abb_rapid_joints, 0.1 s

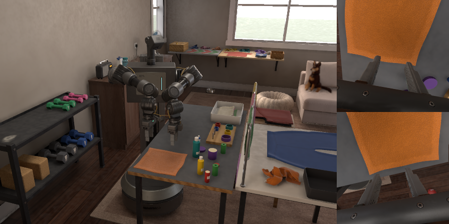R joints 109 -11 -123 60 -66 35 93, 601 6 134, -1 1 -100, 94 -35 -1, 49. L joints 108 4 -128 59 -67 34 36, 655 151 133, 0 0 -100, -94 35 0, 50. Torso joints 653. Base. Camera 2166 80 906, -93 2 -36, 2 100 1
T_ROB_R: MoveAbsJ [108.9,-11.1,-123.4,60.0,-65.7,34.5,93.5], vmax, fine, tool0;
T_ROB_R: g_MoveTo 49.2;
T_ROB_L: MoveAbsJ [108.3,3.8,-128.3,59.0,-66.5,34.4,35.8], vmax, fine, tool0;
T_ROB_L: g_MoveTo 49.6;
Set_torso [653.3];
Set_base [0.0,0.0,0.0];

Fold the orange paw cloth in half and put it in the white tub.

T_ROB_R: MoveAbsJ [104.9,-13.4,-126.6,53.7,-64.1,34.8,91.0], vmax, fine, tool0;
T_ROB_L: MoveAbsJ [104.2,1.7,-130.6,52.9,-64.4,34.8,33.8], vmax, fine, tool0;
